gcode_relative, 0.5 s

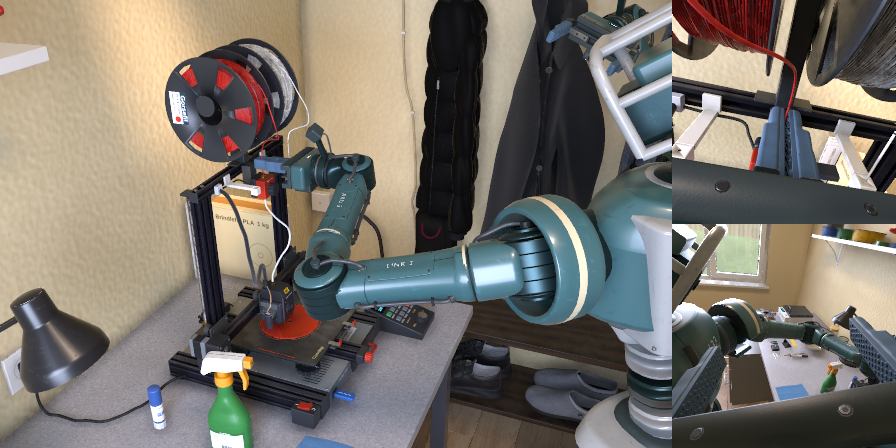R 345 -56 1449, -47 88 -7, 81 46 37, 110. L 612 471 1233, 71 70 -2, 70 -71 -1, 2. Camera -634 774 1733, 84 -31 -45, -36 -93 -3

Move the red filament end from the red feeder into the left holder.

T2 G91 G1 X-50.7 Y24.5 Z6.1 A0.0 B0.0 C0.0 S0.0
